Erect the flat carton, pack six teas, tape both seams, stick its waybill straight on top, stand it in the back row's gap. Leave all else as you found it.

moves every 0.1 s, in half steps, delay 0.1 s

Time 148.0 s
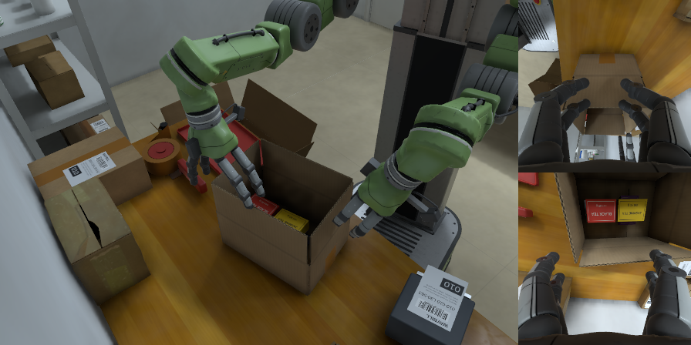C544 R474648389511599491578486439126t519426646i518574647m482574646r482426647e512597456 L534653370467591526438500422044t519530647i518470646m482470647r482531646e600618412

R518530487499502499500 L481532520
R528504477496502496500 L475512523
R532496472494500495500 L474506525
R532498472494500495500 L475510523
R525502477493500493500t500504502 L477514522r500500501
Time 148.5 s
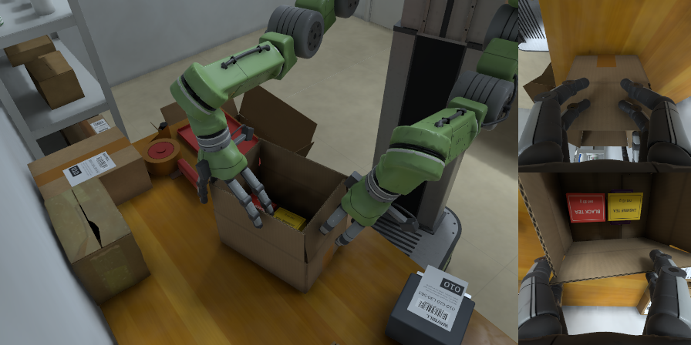C544 R478656384513599490577483439126t519422645i518574647m482574646r482426647e514600455 L529662374467591526438500421044t519530647i518470646m482470647r482530646e599622415

R521504481493500490500t500508504 L479518522
R519508482493500493500t499511505 L484520517
R521518484497500497500t499514506 L486520515
R521526487504500504500t499515506 L492516512
R519530488507500510500t499514506
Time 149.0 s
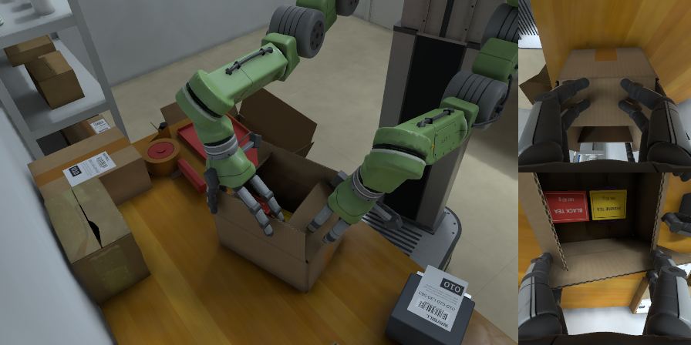C544 R483658379517598486576478439126t519420644i518574647m482574646r482426647e515599453 L524665378466591525438499421044t519530647i518470646m482470647r482530646e597624417

R515534490510500515500t499514505 L508496497r500500501
R514538491513500518500 L517478491
R513538495512500517500t499512504 L518442490
R513540498510500515500 L514410497
R508534500t499509503i500495502 L513394524493500502500
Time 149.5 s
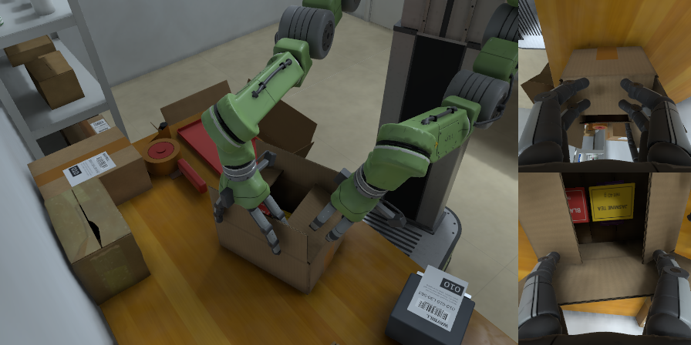C544 R485665377504600497578495438126t518427647i518577645m482574646r482426647e519597447 L526660377467591526438499421044t519530647i518470646m482470647r482531647e598622416

R507528501502500504500i500495502 L516396548486500503500
R506522503t499508502 L511432541487500502500
Rt499507502 L503472517
Rt500506502i500497501
Rt500505501
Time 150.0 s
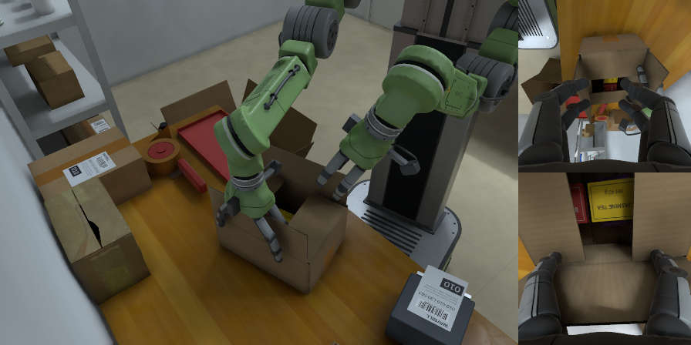C544 R486669377500600500578500438126t518429648i518574646m482574646r482426647e520596445 L528641384465592518439492421044t519530647i518470646m482470647r482531647e600617421

R506508503t500504501
Ri500498501
Rt500503501
Ri500499501 L502500504
Rt500503501 L509498549487496502500
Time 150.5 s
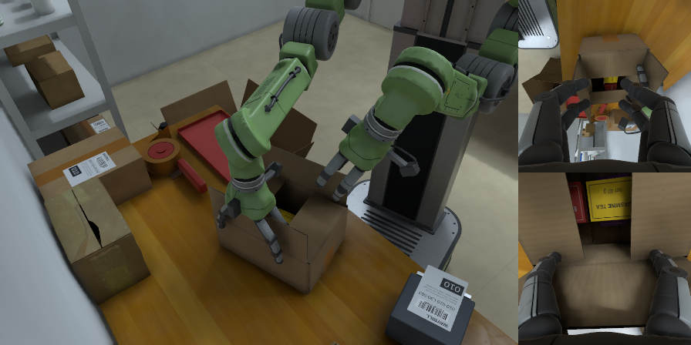C544 R486670376499600500578500438126t518429647i518573647m482574646r482426647e521597445 L528641383465592519438492422044t519530647i518470646m482470647r482531647e599617421

Rt500502501 L520494613469492507500
L530500649459492508500
Rt500502501i500501500 L530512646461492507500
Rt500501501 L519540597475494504500
L504564534490498502500
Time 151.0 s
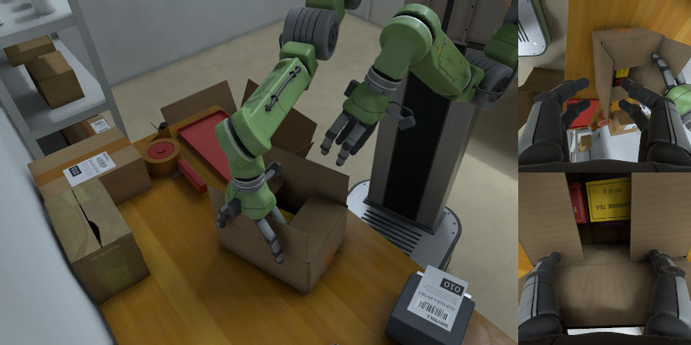C544 R486669376499600500578500438126t518428647i518573647m482574646r482426647e521597445 L533642409460591493444470423044t519530647i518470646m482470647r482531647e613629443

R504510504501496499500 L490564490
R507512510501490499500t501500500 L484542474
R509512514500492500500i500501499 L478524468
R509510517t500500499e508534515 L475518465e487500490
R508508515500498500500 L473526464
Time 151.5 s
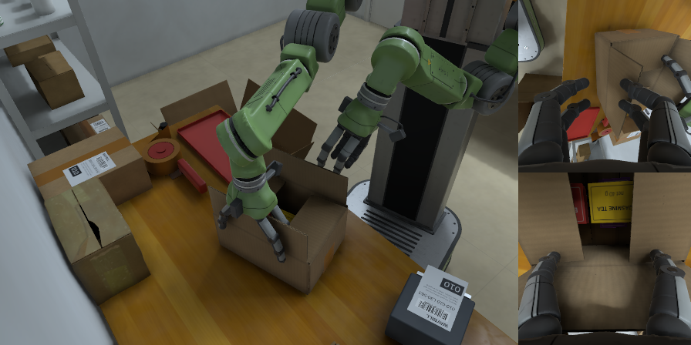C544 R487670377499600500581500441126t518427648i518574647m482574646r482426647e521599446 L530654408460591489445466424043t519528647i518470646m482470647r482531647e616636445

R506508511 L473536464t500505500
Ri500498501 L479546470t500507501
Rt500502500i500496501m500498500r500501500 L485550478t500510502
R500494503t500508500i500491501m500493500r500507500 L491550486500500500500t500509502
R499474501t500513500i500486501m500488500r500512500 L494544492
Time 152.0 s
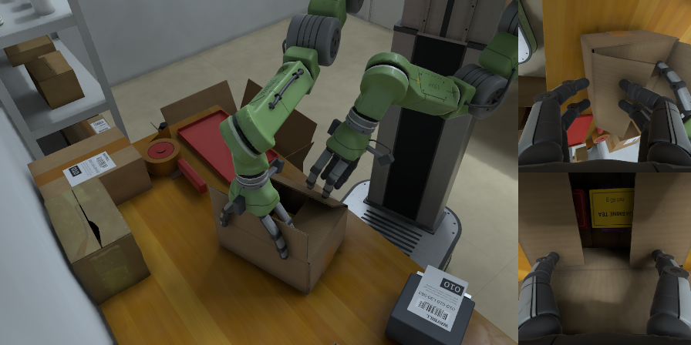C544 R488670378499600499581500441126t518426646i518576646m482574646r482426647e522602448 L525662401460591488445465424043t518529645i518470646m482470647r482531647e612636442

R485444510t500513501i500485501m500488500r500511500 L497536494t500505502
R470412524t500507501i500493501m500495501r500505500 L499526499
R471416533t500511503i500480503m500480503r500519503 L501518501
R483440536t500496500i500497500m500497500r500502500 Lt500502501
R504472539t500497499i500499499r500501499 Lt500501500
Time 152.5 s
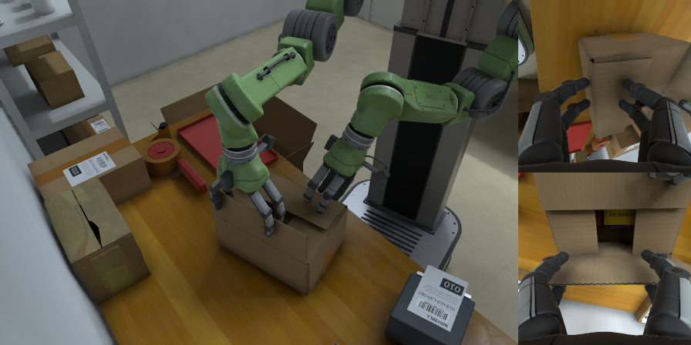C544 R483655382499600499581500442102t518441648i518559648m482559648r482441648e520600450 L523670399459590487445465424048t518534647i518470646m482470647r482531647e613638442

R521496545t500497498r500495498 Lt500500501
R534516548t500505500i500494500m500494500r500505500 Lt500499500
R537530548t500502500i500502500m500504499r500499500
R534542546t500501500i500502500 Lt501499500
R529552539m500507499 L503504503
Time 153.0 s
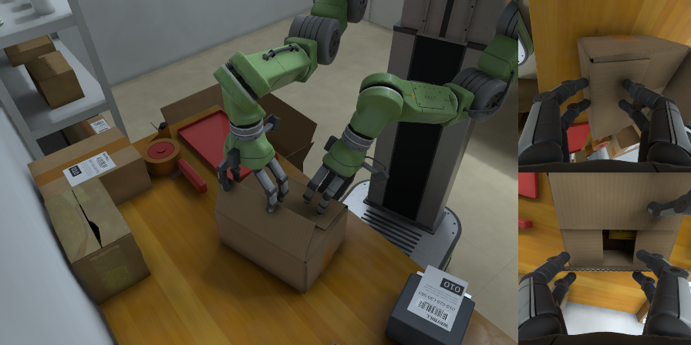C544 R488654392499600498581500441095t518442647i518554647m482553647r482445648e525608460 L523670399459591488445465424048t518533647i518469646m482470647r482531647e613638442

R524554530m500507499r500498499 Lt501498500
R519552523
R515544517m500506499 Lt500497499
R512538511 Lt500498499i500499500m500498500r500501499
R507526507 L503484491507500498500t500502499i500495500m500495500r500505499
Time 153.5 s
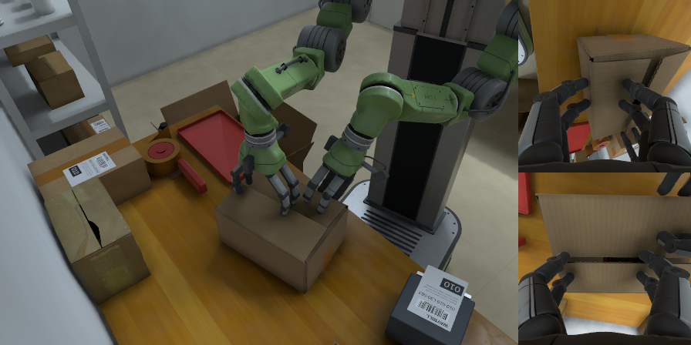C544 R493666399500600499581500441100t518442647i518558647m482559646r482442646e529617467 L523670399459590488445465424048t519533647i518469646m482470647r482531647e613638442

Rr500501500 L505456477513500498500
L505452445525502496500t500503500r500504500
Rm500499501r500502501 L506478412541504492500
L505504401546504492500
Rm500497501r500502501 L504520411542502493500
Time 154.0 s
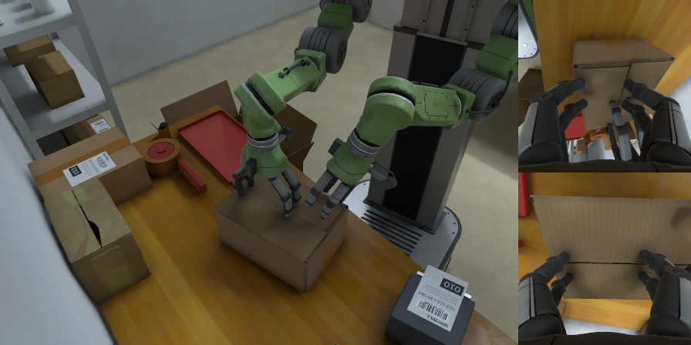C544 R493668400499600499581500441100t518442647i518558647m482562646r482441646e530618467 L524663388462593505443481420055t518535646i518464647m482465647r482535646e605631431

Ri500499500 L503530445527502495500
Rm500496501r500503501 L498534482
R502490504 L497530506
R502466504i500499500 L497520509
R488460513503514503500t500506500i500493500m500494500r500506500 L499516507
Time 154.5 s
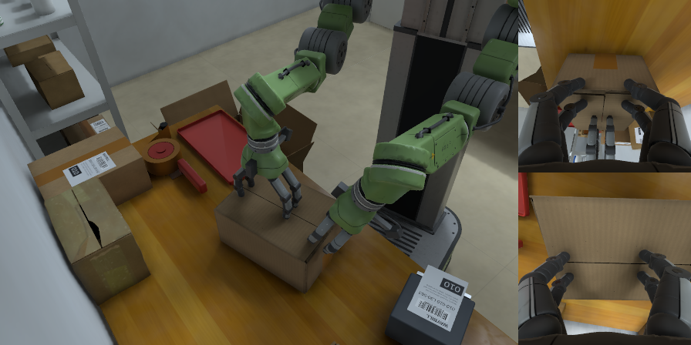C544 R493668400500600500581500442100t518442647i518558647m482559647r482442647e530618468 L524670376466591525441500419055t518535646i518464647m482465646r482535646e598624417

R467478529507534507500t500511500i500488500m500490500r500510500 L499516507
R452492543510548510500i500488500m500490499r500510499
R446496548512552511500t500507500i500488500m500489500r500510500 Lm500500501r500501501
R446494548510552512500t500505500i500488500m500489500r500511500
R446494548509552514500t500505500i500488500m500488500r500512500
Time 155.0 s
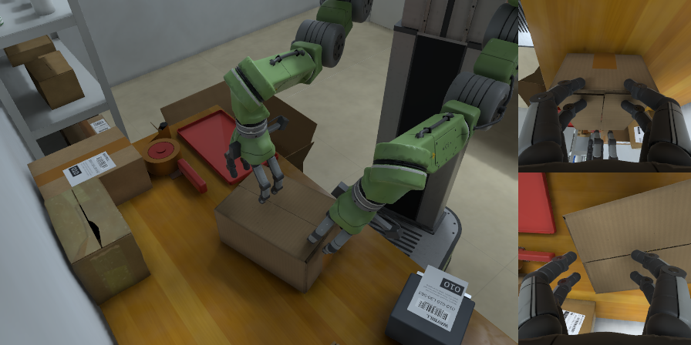C544 R485662408494600507560509420077t518453647i518545647m482547647r482454647e527614469 L524670376465590525441499419055t518535646i518464647m482464646r482535646e598624417

R448494550508552515500t500506500i500489500m500488500r500512500
R448494550508552518500t500507500i500495500m500490500r500505500
R448500550508552518500t500510500i500496500m500495500r500505500 Lm500501502r500502502
R448504547506550520500t500501499i500497499m500497499r500504499
R449514548506548520500t500509498i500483496m500485496r500518496
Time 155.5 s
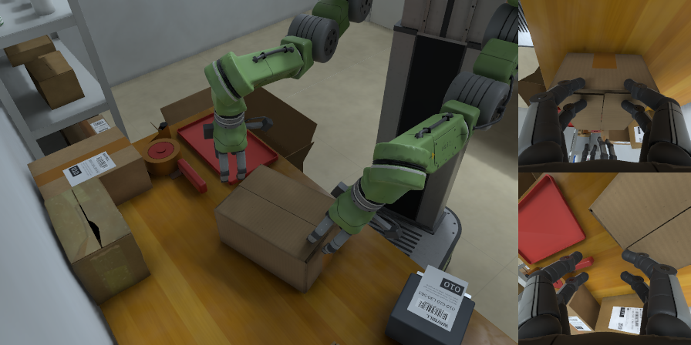C544 R471661421486597518514520403054t518462647i518533647m482532647r482466647e524612471 L524670376465590525441499419055t518535646i518464647m482464646r482535646e598624416

R449522548505548521500t500503500i500499500m500499500r500502500 Lr500502501
R448528547504548523500t500504501m500501501
R446530548502550524500t500502501 Lm500500501
R448530550501548525500
R449532548499546527500
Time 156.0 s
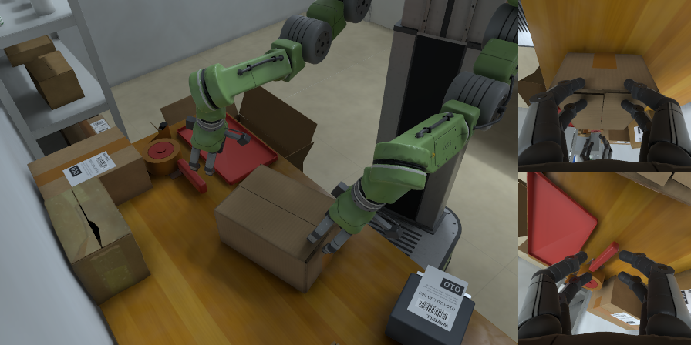C544 R457666434479593530466522408045t518468647i518529646m482529647r482471647e520614474 L524670376465590525441499419055t518535646i518464647m482465647r482535647e598624416

R449532548499546530500 Lr500503500
R448532547499546530500
R448530547498546528500
R452530545498542528500
R467520532498528523500
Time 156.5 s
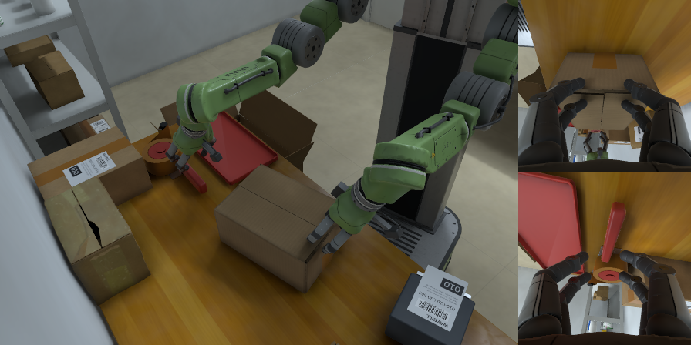C544 R443674447472587541427508432045t518470647i518530646m482530647r482470647e515617476 L524670376465590525441500419055t518535646i518464647m482465647r482535647e598624416

R488508513499512510500
hold
hold
hold
R500500500
Lr500503501
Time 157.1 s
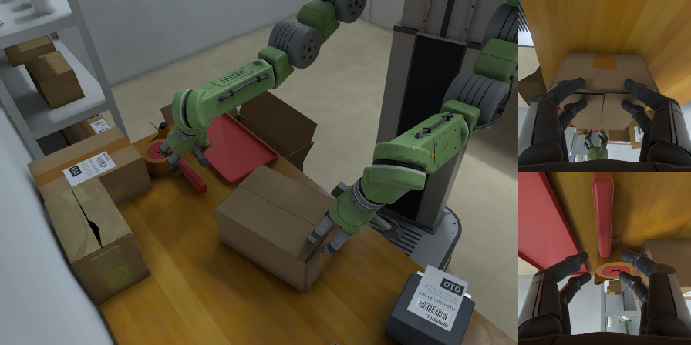C544 R438677451469584544418500442045t518470647i518530646m482530647r482470647e514617476 L524670376465590525441500419055t518535646i518464647m482465646r482535646e598624416

R499502499
hold
hold
R497534500
R497566500497500500500
R499572501 Lm500499501
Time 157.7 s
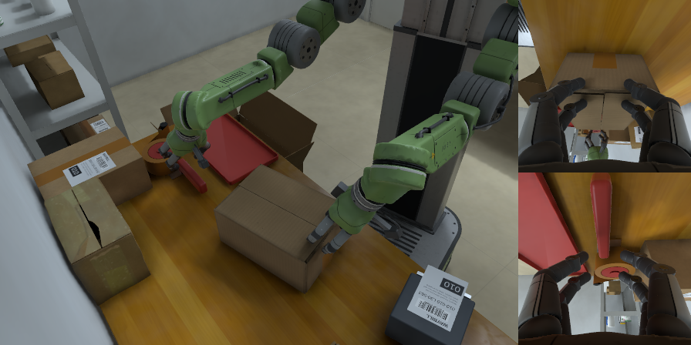C544 R438680451469585544418500442045t518470647i518530646m482530647r482470647e513618476 L524670376465590525441500419055t518535646i518464647m482465647r482535647e598624416

R500556500
R500534500
R500516500t500503500i500498500m500497500r500503500
Rt500505500i500495500m500495500r500505500 Lr500504500
Rt500505500m500495500r500505500
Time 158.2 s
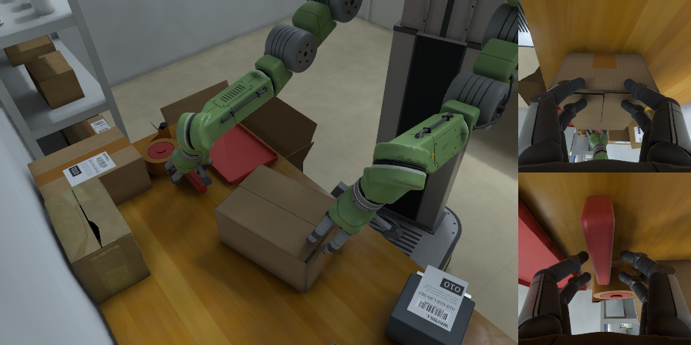C544 R438692451469585543418500442044t518470647i518530646m482530647r482470647e512619475 L524670376465590525441500419055t518535646i518464647m482464646r482535647e598624416

Rt500505500i500495500m500495500r500505500
Rt500505500i500495500m500495500r500505500 Lr500504501
Rt500505500i500495500m500495500r500505500
Rt500505500i500495500m500495500r500505500
Rt500505500i500496500m500495500r500505500
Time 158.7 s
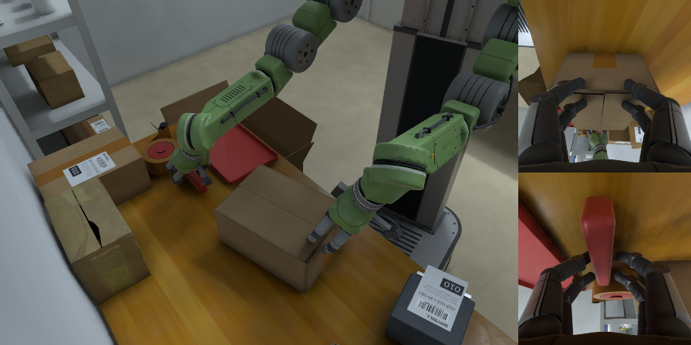C544 R438692451469585543418500442029t518478647i518523646m482522647r482478647e512619475 L524670376465590525441500419055t518535646i518464647m482465646r482535646e598624416

Rt500501500i500496500m500495500r500505500
Rt500499500i500496500m500495500r500505500
Ri500496500m500495500r500501500
Ri500495500m500500499 Lm500499502
Rt500507498i500492497m500491496r500510496 Lr500504502
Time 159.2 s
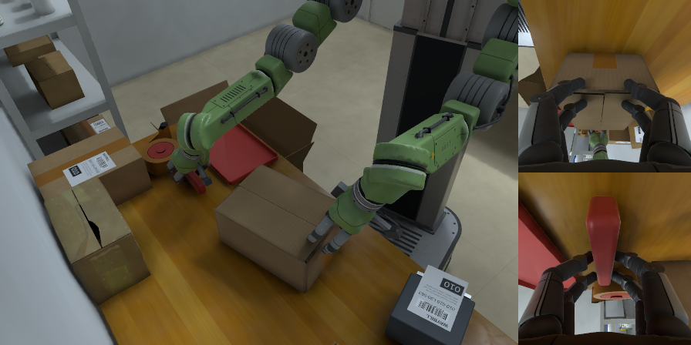C544 R438692451469585543418500442021t518480647i518517647m482517647r482481647e512619475 L524670376465590525441500419055t518535646i518464647m482465646r482535646e598624416

Rt500519493i500477489m500476488r500527488
Rt500528487i500465479m500463479r500540478
Rt500528485i500462476m500461476r500541475
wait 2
R500496500t500526486
R500480500 Lm500498501r500505500
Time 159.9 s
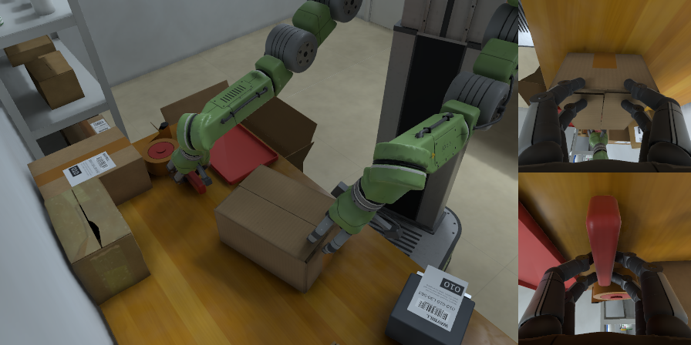C544 R438692451469585543418500442015t518484646i518515646m482515646r482484646e512619475 L524670376465590525441500419055t518535646i518464647m482465647r482535647e598624416

R500460500500502500500
R497440503497516503500
R494430503495530506500
R493430502489544509500 Lm500499501
R493438502485554510500
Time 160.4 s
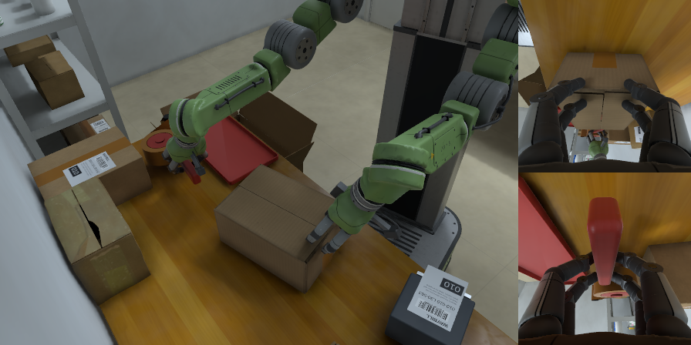C544 R437682451473586543413497451015t518484645i518515646m482515646r482484646e511616475 L524670376465590525441500419055t518535646i518464647m482464647r482536647e598624416

R492444503480560509500
R490448505478558509500 Lr500503501
R492448506476554508500i500463478m500460475r500539476
R495450506475552506500
R495452506473550505500
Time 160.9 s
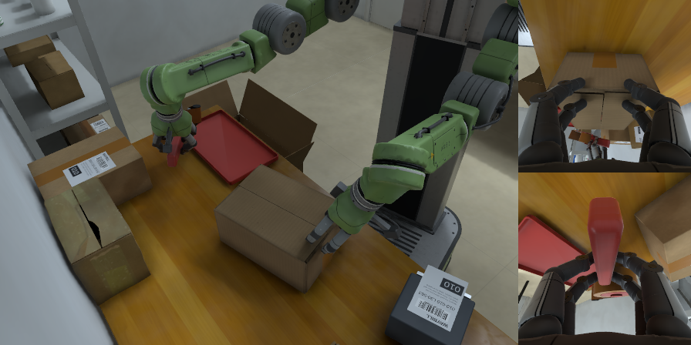C544 R435668452487593535401486501015t518484645i518515646m482515646r482484646e505607476 L524670376465590525441500419055t518535646i518464647m482464647r482536647e598624416

R492450506469548504500 Lr500502500
R493452507468546502500
R493452507466546501500
R495458506463544498500e500492538 Lr500502501
R495462506460542498500
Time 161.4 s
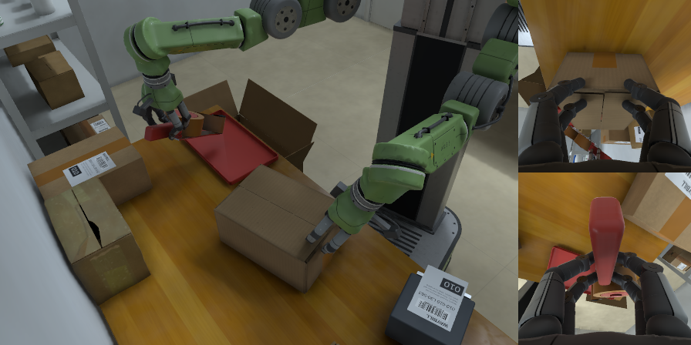C544 R433657453494599512410489543015t518484645i518516646m482515646r482484646e504601485 L524670376465590525441500419055t518535646i518464647m482464647r482537646e598624416

R493472507459540497500 Lr500501501
R493480507457538496500 Lm500499500
R496490507455536493500
R496494507452532493500
R495500509450530492500
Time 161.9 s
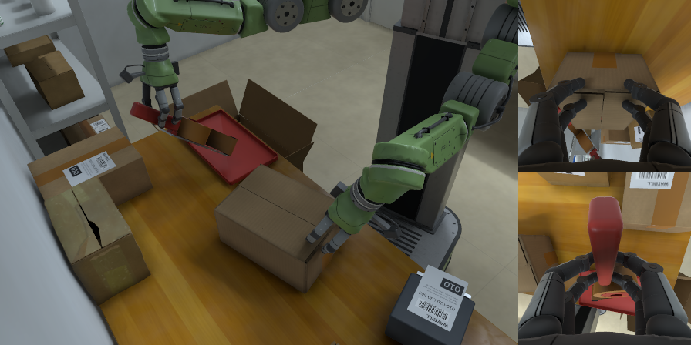C544 R431650453494596471435518574015t518484645i518515646m482515646r482484646e507603497 L524670376465590525441500419055t518535646i518464647m482464646r482536647e598624416

R495506509450528492500t500525487i500462477m500460474 Lm500500501r500500501
R496516507449524490500
R497522506449520490500 Lm500500502
R496528507447518489500
R495530506444516489500
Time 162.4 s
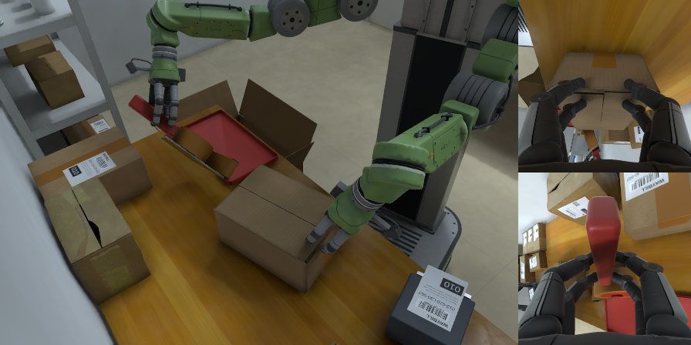C544 R430652454489573433456557569015t518484646i518515646m482515646r482484646e513612508 L524670376465590524442499419055t518535646i518464647m482464646r482536647e598624417

R496538504442512489500
R496542504442508492500 Lr500499500
R500544500447506495500
R507542496457504496500
R508526494473502497500
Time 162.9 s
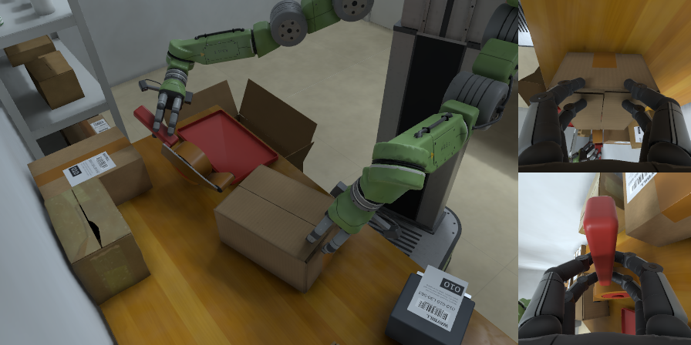C544 R428661454486537408466586539015t518484646i518515646m482516646r482484646e512622514 L524670376465590525441500419055t518535646i518464647m482464647r482536647e598624416

hold
Lr500499500
hold
hold
Lr500498500
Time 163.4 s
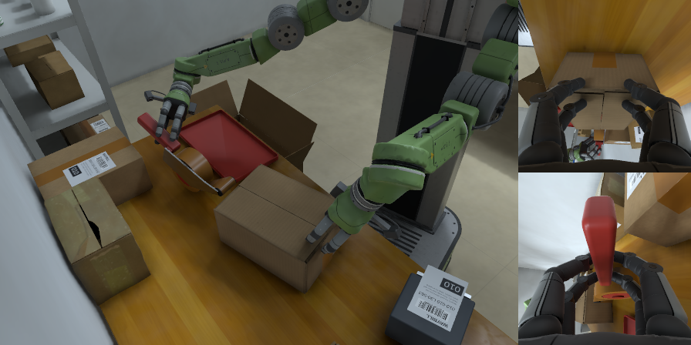C544 R429665453485522404468591526015t518484646i518515646m482516646r482484646e510624514 L524670376465590525441500419055t518535646i518464647m482464647r482536647e598624416

Lm500501501
R504496498
hold
R503496500497500497500
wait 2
R504498493 L507516501499498499500r500497500 B499499499
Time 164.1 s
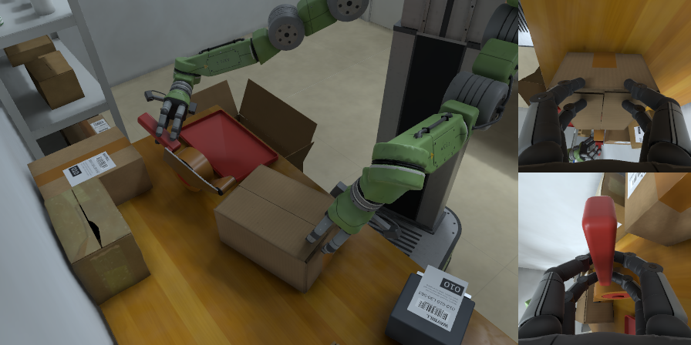C544 R429665453485522404468591525015t518484646i518515646m482516646r482484646e511624514 L524670376465590525441500419055t518535646i518464647m482464647r482536647e598624416

R508498480499498499500 L514516494 B498497496
R512498464499496499500 L525516482499496499500 B496494491
R515496449499496499500 L533516471498494496500m500502501 B494492487
R518496440499494499500 L539516465498492496500 B493490484
R521496434499492499500 L541516462497492497500r500498501 B492490482
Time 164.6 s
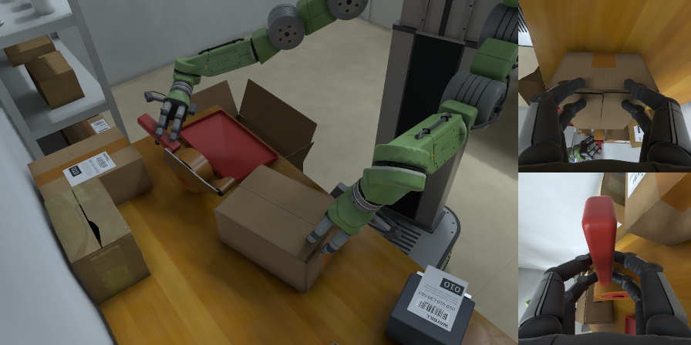C544 R429665453485522404468591526015t518484646i518515646m482516646r482484646e511624516 L523670376465590525441500419055t518535646i518464647m482463647r482535646e597624417

R518496434499494499500 L541516462499492499500m500503501 B492489482
R518498440499494499500 L536516465499494499500 B493490484
R515496451 L527516474499494499500 B494492487
R509498467499496499500 L518516484 B496495491
R507498484
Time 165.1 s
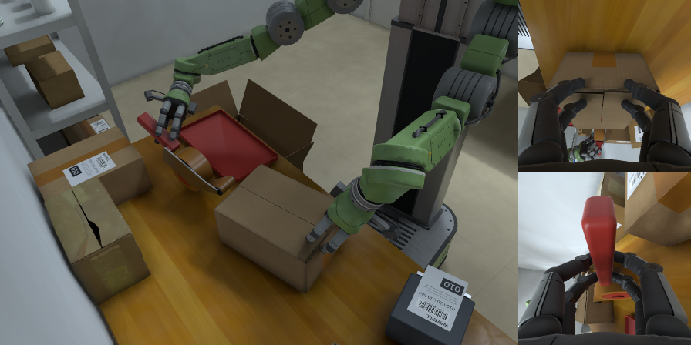C544 R429665454484521404468591525015t518484646i518515646m482515646r482484646e510624522 L523670377465590525441499419055t518535646i518464647m482464647r482535647e594623420

L506516503r500499500
hold
hold
hold
R522502488 L501508501499504499500m500502500
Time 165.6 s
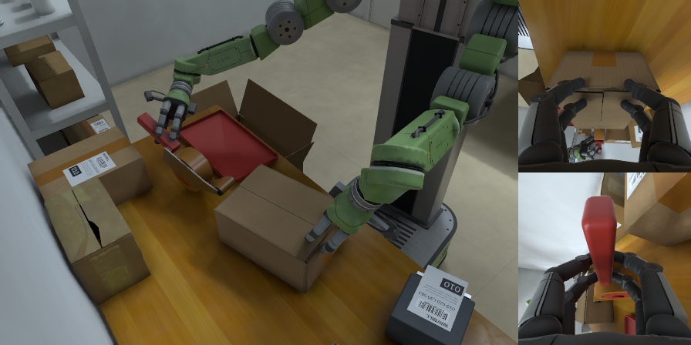C544 R429665453485521404468591525015t518484646i518515646m482515646r482484646e510624523 L523670377465590525441500419055t518535646i518464647m482464647r482534647e593623420

R542504476 L502514504500508497500r500501500
R544502473 L502516504498508496500
R530490479 Lm500503500
R517484488 L503516506
R508478494i500465479r500538477 Lt499501501r500502501
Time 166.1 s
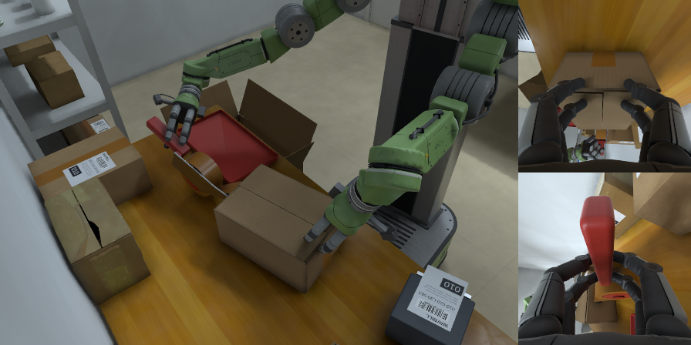C544 R436665449484522404468591526015t518483646i518514645m482516646r482485646e517627522 L523670376466590527438500422055t519535646i518464647m482465646r482534646e592622419

R506470497
R503462497t501528486i500467481 Lt499502501
R503458497 Lm500502501r500503501
R503452497
R501450499 Lm500501501
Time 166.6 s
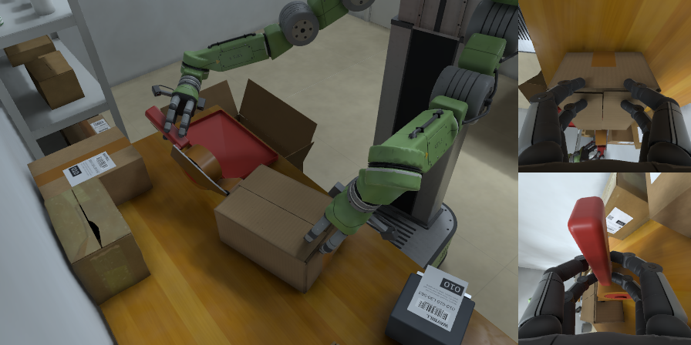C544 R436657449484522404467591526015t518482646i518513645m482515645r482484647e520625522 L523670376466590526438500422055t519535647i518464647m482465646r482534646e592622419

R503444497500498500500 Lt499502500
R521422484516498521500 Lr500503501
R543398466534500543500 Lr500504501
R561386453543500554500
R570394446544500555500
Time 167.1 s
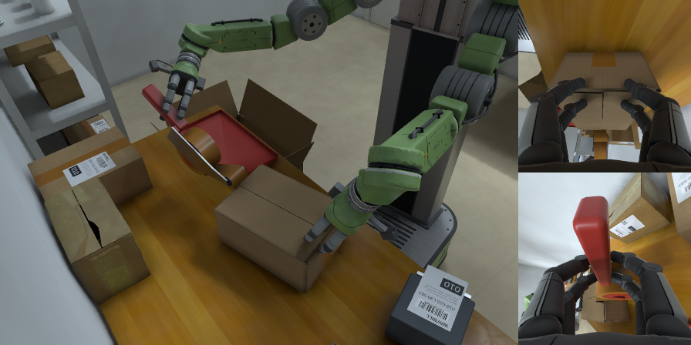C544 R440640445481531407454581537015t518482646i518514645m482515645r482484647e528621522 L523670376467590527438500422055t519535646i518464647m482465646r482534647e592622419

R579408437544498555500e556486490
R586420429544498555500 Lt499502500m500500501r500504500
R595434422543500557500 Lr500505500
R594448426538500553500r499540475
R562470454524498533500 Lr500505501
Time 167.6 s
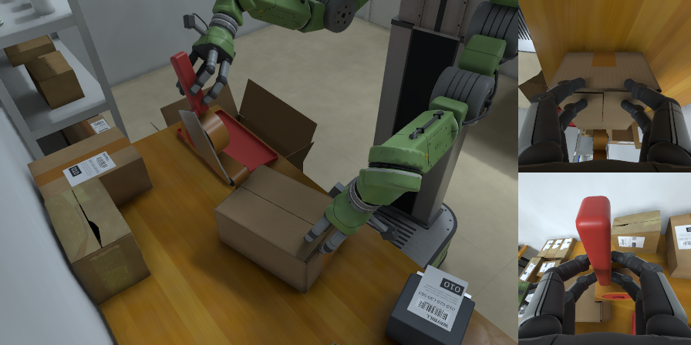C544 R459619431461551423427534559015t518483646i518514645m482515645r482484647e543617519 L523670376467590527438500422055t519535646i518464647m482465646r482535646e592622419

R524488484510498512500 Lt499502501
R500500500501500501500 Lm500499501
hold
hold
Lm500499501
